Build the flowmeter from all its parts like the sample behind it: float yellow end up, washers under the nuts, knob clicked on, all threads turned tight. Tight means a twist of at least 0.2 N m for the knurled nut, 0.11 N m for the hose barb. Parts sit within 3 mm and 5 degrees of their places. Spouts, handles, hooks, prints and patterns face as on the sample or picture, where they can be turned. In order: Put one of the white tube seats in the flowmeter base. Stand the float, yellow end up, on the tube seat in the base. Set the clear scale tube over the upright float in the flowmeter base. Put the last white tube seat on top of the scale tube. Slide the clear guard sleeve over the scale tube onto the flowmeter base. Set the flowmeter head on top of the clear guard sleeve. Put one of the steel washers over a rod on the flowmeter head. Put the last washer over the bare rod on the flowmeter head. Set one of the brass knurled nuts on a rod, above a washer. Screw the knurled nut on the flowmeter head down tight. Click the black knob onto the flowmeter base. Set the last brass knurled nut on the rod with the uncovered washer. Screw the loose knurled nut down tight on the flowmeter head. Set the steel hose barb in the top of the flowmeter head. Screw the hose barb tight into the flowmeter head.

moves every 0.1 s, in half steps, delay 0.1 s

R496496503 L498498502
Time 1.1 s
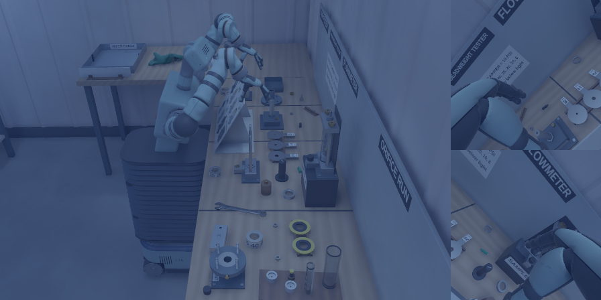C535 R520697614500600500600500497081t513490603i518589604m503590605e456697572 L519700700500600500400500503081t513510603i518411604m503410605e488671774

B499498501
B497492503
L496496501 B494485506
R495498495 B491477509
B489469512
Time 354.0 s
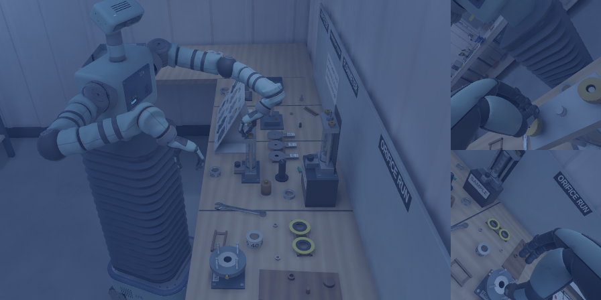C535 R465695507500600500600500497040t512513604i520565605m505566605e371667498 L514735611499600498598501522000t525457597i520444605m507444605e495686670

Lt481541505
Lt478542503m499500500
Lt476544501
Lt473544499m500501500
Lt488514498
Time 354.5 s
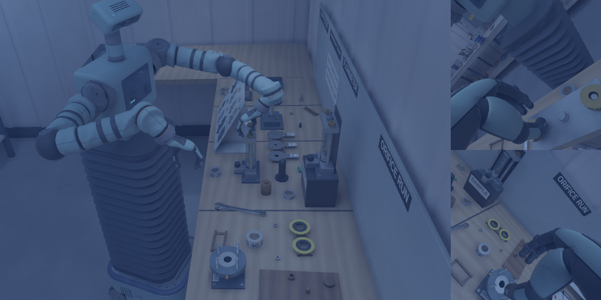C535 R464695507500600500600500497040t512513604i520565605m505566605e371667498 L514734612500600498597501523038t515488604i520438605m505437605e495686671

Lt506486502
Lt511478503
Lt509482502
L495488507t505490500
L499480503
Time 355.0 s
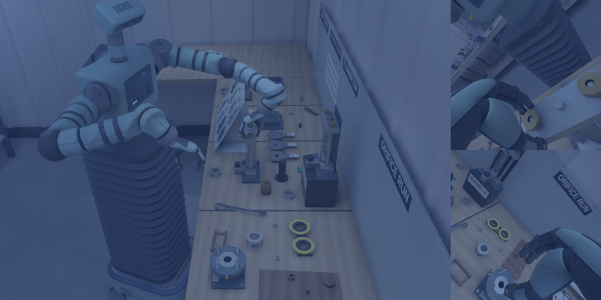C535 R465696507500600500600500496040t512513604i520565605m505566605e370667498 L515735611500600499598500522038t510488605i520438605m506437605e495686670

L503478501500496500500
L501482502500488500500
L498486504500484500500
L497488506500486500500
L498490508500486500500
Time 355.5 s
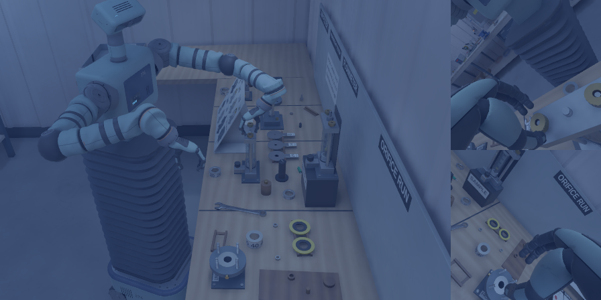C535 R466696506500600500600500497040t512513604i520565605m505566605e371667498 L516731611500600499596500529034t513484604i520438605m506437605e495684673

L498492508500488500500
L500494507500488500500
L500494507500488500500
L499494510500486500500
L498494513498484501500
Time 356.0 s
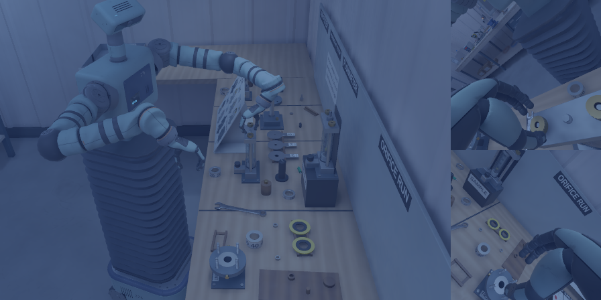C535 R465696507500600500600500497040t512513604i520565605m505566605e371667498 L516729612500600500591500540034t513484604i520438605m506437605e496684678

L497496515498478501500
L499498522500472500500
L501498525500468500500
L500498528500466500500e497496550
L500498528500464500500
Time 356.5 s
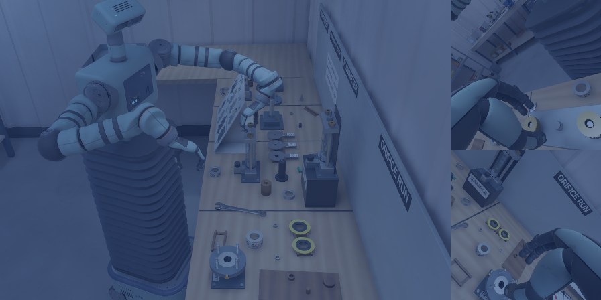C535 R465696507500600500600500497040t512513604i520565605m505566605e371667498 L516729616500600500580500561034t513484604i520438605m506437605e496685688

L500498528498464501500
L499498526498464501500
L499498526501462502500
L500498528500464500500
L500498528500464500500
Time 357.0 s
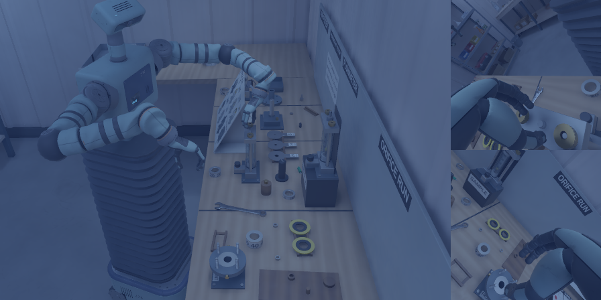C535 R465696507500600500600500497040t512513604i520565605m505566605e371667498 L516729623500600500554500584034t513484604i520438605m506437605e493684703

L499498526498464501500
L498498524498468501500
L499498522500474500500
L499498514500480500500
L499500510500484500500
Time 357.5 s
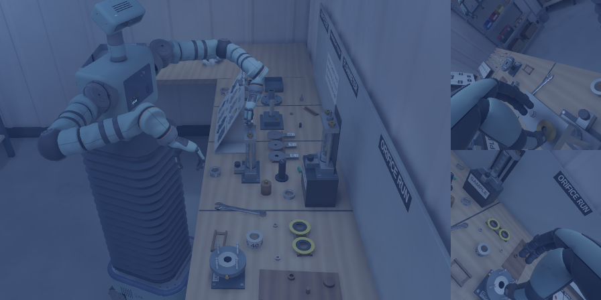C535 R465696507500600500600500497040t512513604i520565605m505566605e371667498 L516729630500600499525501597034t513484604i520438605m506437605e489682715

L500500507500486500500
L500506507500488500500
L498516508
L497522506500498500500
L498522504
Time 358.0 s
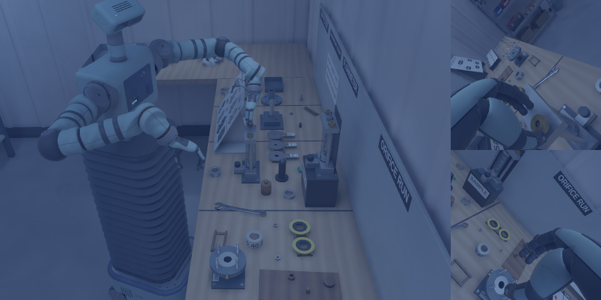C535 R465696507500600500600500497040t512513604i520565605m505566605e371667498 L516732632500600499513501599034t513484604i520438605m506437605e487682718

L498514501
L498504501
hold
hold
L499496503t500498500i500502500m500503500
L499494503t500496500i500504500m500505500
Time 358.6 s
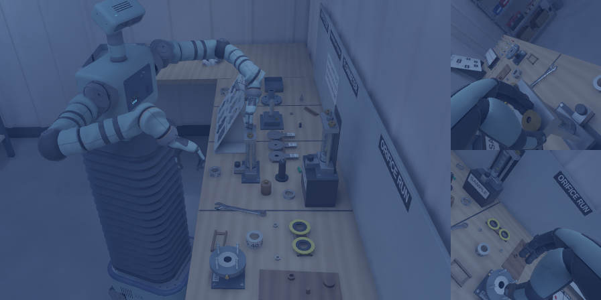C535 R466696507500600500600500497040t512513604i520565605m505566605e371667498 L516735632500600499513501599034t513484604i520438605m506437605e487684718

Li500504500m500506500
Lt500496500i500504500m500506500
Lt500496500i500504500m500506500
Lt500496500i500504500m500501499
Lt500496500i500504500m500500499
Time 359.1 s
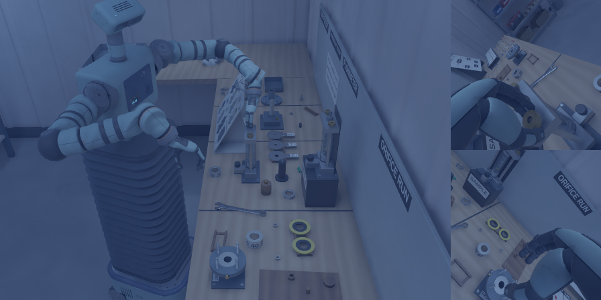C535 R465696507500600500600500496040t512513604i520565605m505566605e371667498 L516735632500600499513501599023t513479604i520443605m506444606e487683718

L499498503500506500500t500501500i500504500
L499498503500538500500t500495499i499502500m500504499
L499498503500572500500t501485496i498506498m499509497
L498498501500588500500t502478493i498511496m499512496
L498496501500586500500t502477492i498512496m499512496
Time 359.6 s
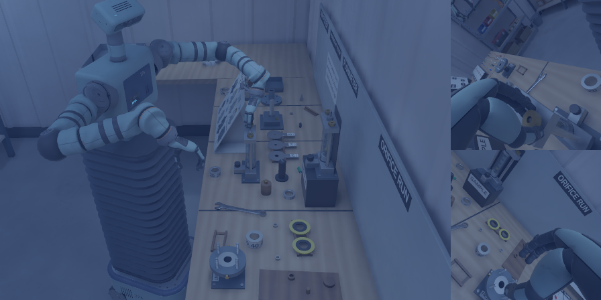C535 R465696507500600500600500496040t512513604i520565605m505566605e371667498 L516735632500600500540500592020t513477604i520445606m506445605e489686713

L498496501500552500500t500477491i498512496m500511496
L497496502499518498500t497475489i498514495m500511495
hold
Lt494475490
Lt495481493i499511496m500507496
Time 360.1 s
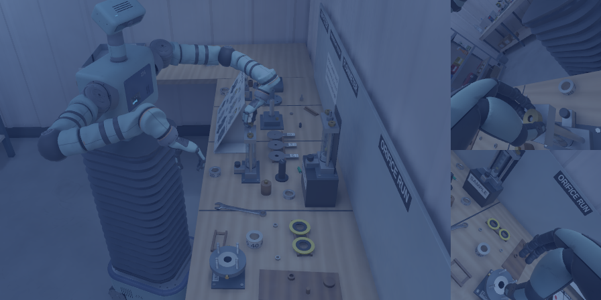C535 R466696507500600500600500497040t512513604i520565605m505566605e370667498 L517735632500600499573501568016t519475604i520445605m504448605e492687704

Lt498494498i499504499m500503499
Lt501500500i500499500m500499500
Lt500501500i500499500m501499500
Lt500501500i500498500m501498500
Lt499502500i500497500m500498500
Lt499505500i500494500m500493500
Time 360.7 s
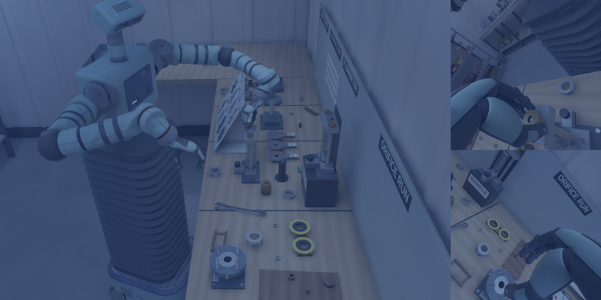C535 R465696507500600500600500497040t512513604i520565605m505566605e371667498 L516735632500600499573501568021t519478604i520443605m504445605e492687704

Lt496508500i500494500m500490500
Lt495506500m501492500
Lm501496500
Lt497501500m501500500
hold
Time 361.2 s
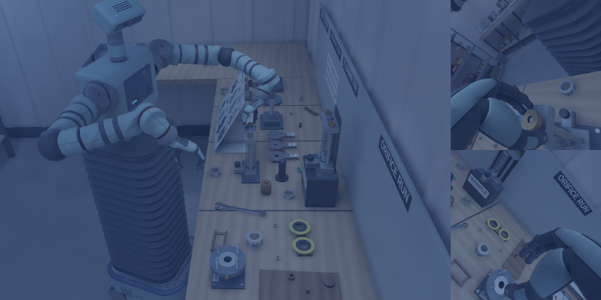C535 R466696507500600500600500497040t512513604i520565605m505566605e371667498 L517735632500600499573501568036t514485604i520437605m505436605e492687704

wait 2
L498494504
L498486504
L498476501
L499468503500492500500
L500466507500484500500e501474513
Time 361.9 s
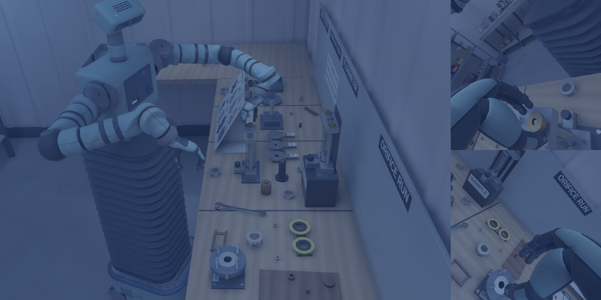C535 R466696507500600500600500497040t512513604i520565605m505566605e371667498 L516732632500600499573501569036t513485604i520437605m505436605e492686704

L501470509500482500500e498476517
L504478514500482500500
L505484520500480500500
L509490527501478502500
L513496539500474500500
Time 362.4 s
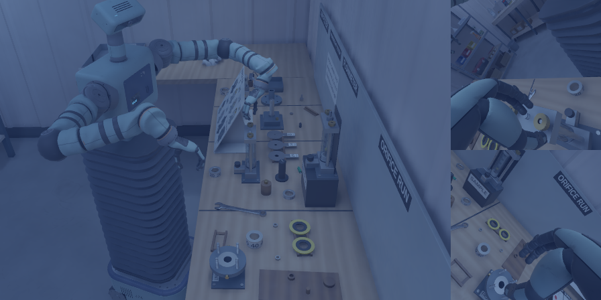C535 R465696507500600500600500497040t512513604i520565605m505566605e371667498 L518726635500600500559500581036t513485604i520437605m505437605e491680710

L518500550500470500500
L522502557500468500500
L521502560500466500500
L521502560500464500500
L523504559500464500500
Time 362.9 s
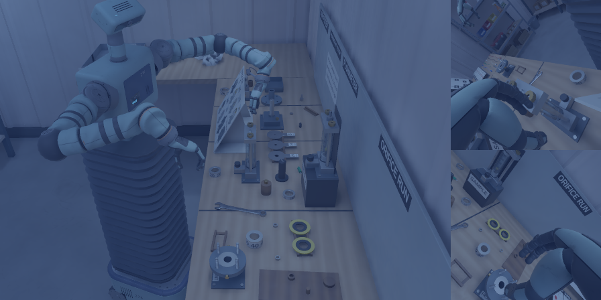C535 R465696507500600500600500497040t512513604i520565605m505566605e371667498 L524726650500600500532500595036t513485604i520437605m505437605e485678723

L523504559500464500500
L522502557500466500500
L519500552500470500500
L514500543500474500500
L508500530500482500500
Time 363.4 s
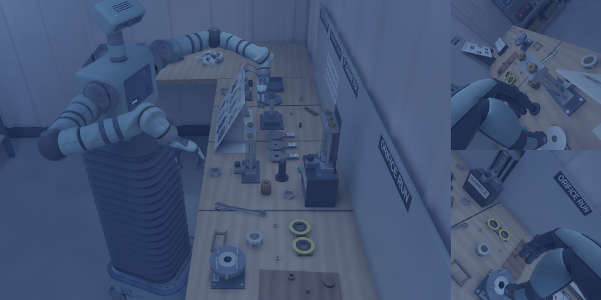C535 R466696507500600500600500497040t512513604i520565605m505566605e371667498 L530728665500600499500501600036t513485604i520437605m505437605e478676733

L506500518500488500500
hold
hold
hold
hold
hold
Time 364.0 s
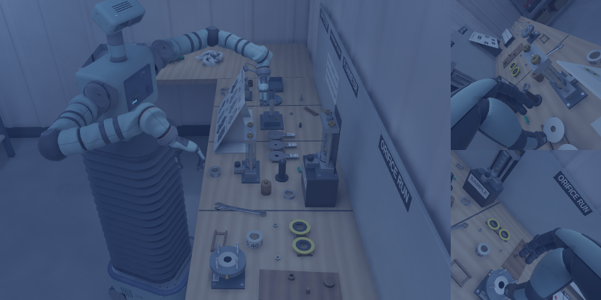C535 R466696507500600500600500497040t512513604i520565605m505566605e371667498 L531728668500600499493501600036t513485604i520437605m505437605e475674736

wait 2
L497496499 B499502499
B497507497
B495516494
B492524491
B489532488
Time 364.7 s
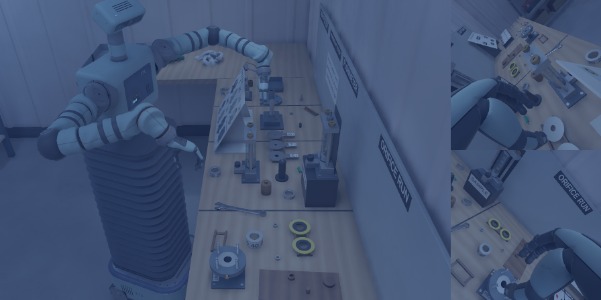C535 R464696509500600500600500495040t512513604i520565605m505566605e370667502 L532728669500600500494500600036t513485604i520437605m505437605e477674739

B486540486
B484547484
B483551482
B481556479
B480560478
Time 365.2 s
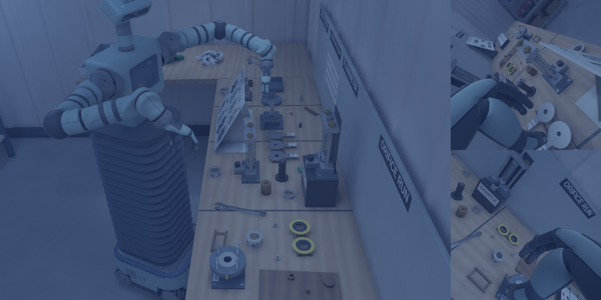C535 R458696533500600500599500489040t512513604i520565605m505566605e364667528 L536728688500600499500501600036t513485604i520437605m505437605e484674758

B479563477
B479565477
B478565476
B478564476
B479562477
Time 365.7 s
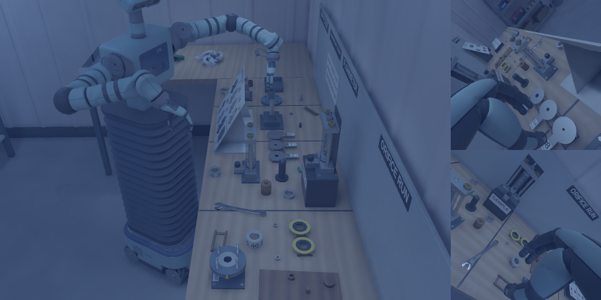C535 R453696564500600500598500480040t512513604i520565605m505566605e358667567 L544728712499600499509501600036t513485604i520437605m505437605e499674785

B481560479
B482556480
B483551482
B485545484
B487538486
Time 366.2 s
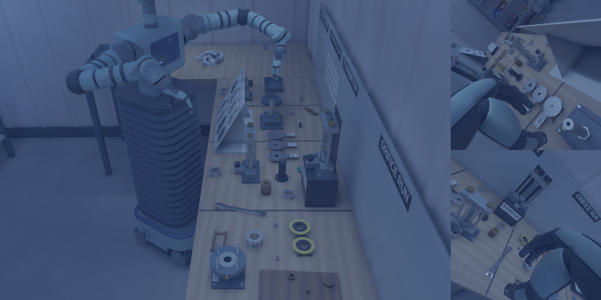C535 R451695592500600500596500473040t512513604i520565605m505566605e357667603 L553728733499600499517501599036t513485604i520437605m505437605e514675809

B489531488
B492523491
B495515495
B497507498
hold
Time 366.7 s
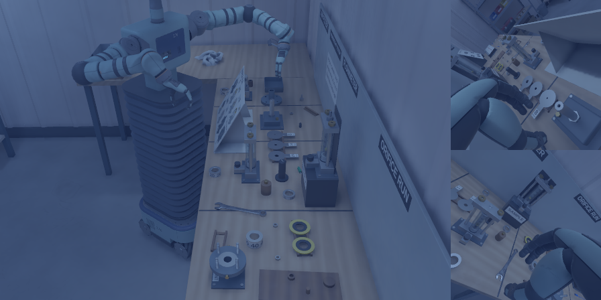C535 R450695605500600499595500469040t512513604i520565605m505566605e357667621 L557728741499600499520501598036t513485604i520437605m505437605e522674821

hold
hold
hold
hold
hold
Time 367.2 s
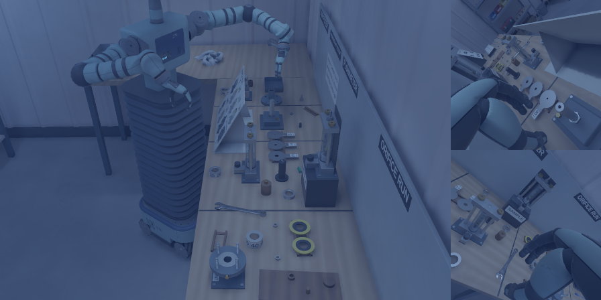C535 R450696604500600500595500469040t512513604i520565605m505566605e356667622 L557728740499600500520501598036t513485604i520437605m505437605e522674821

hold
hold
hold
L500500503500496500500
L503504508500492500500
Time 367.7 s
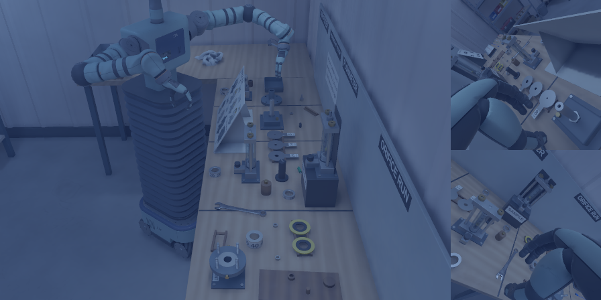C535 R450696604500600500595500469040t512513604i520565605m505566605e357667622 L557728741499600499520501598036t513485604i520437605m505437605e522674821

L509510517500484500500
L515514522500478500500
L519518526500472500500
L522524529500466500500
L523526531499464499500
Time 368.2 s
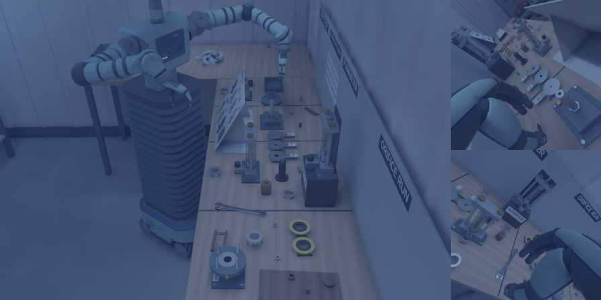C535 R450696604500600500595500469040t512513604i520565605m505566605e356667622 L561733746499600499500501600036t513485604i520437605m505437605e520674825

L525524532500464497500
L523524531501464499500
L523524531500464500500
L523526531500464500500
L523526531500464500500
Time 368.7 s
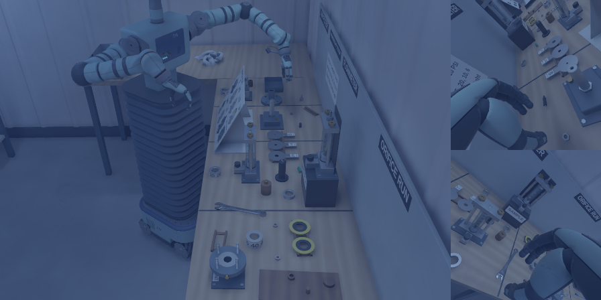C535 R450696604500600500595500469040t512513604i520565605m505566605e357667622 L568741754499600499466501594036t513485604i520437605m505437605e518673829

L523524531500464500500
L525524532501464499500
L525524532501466499500
L523524531501466499500
L523524531501464499500
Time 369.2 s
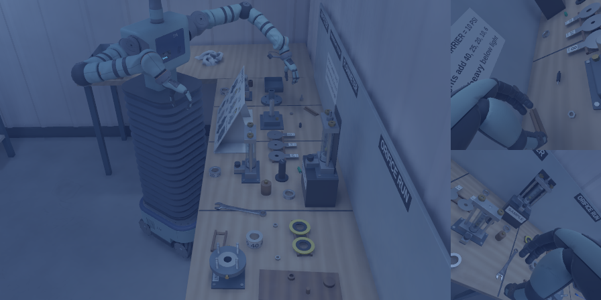C535 R450696604500600500595500469040t512513604i520565605m505566605e357667622 L576749763499600499436500577036t513485604i520437605m505437605e517673830

L523524531499464499500
L525526529499464499500
L525526532500462500500
L525526532500462500500
L523524531501464499500
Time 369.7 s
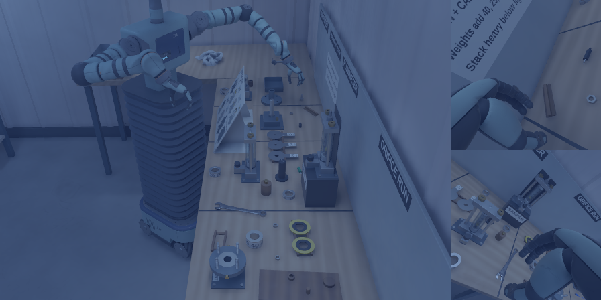C535 R450696604500600500595500469040t512513604i520565605m505566605e357667622 L583756771500600499414500550036t513485604i520437605m505437605e517676829

L522524529501464499500e505516489
L525524529500464500500e508522486
L525524529500464500500e508528486
L523526531501464499500
L523522531501466499500
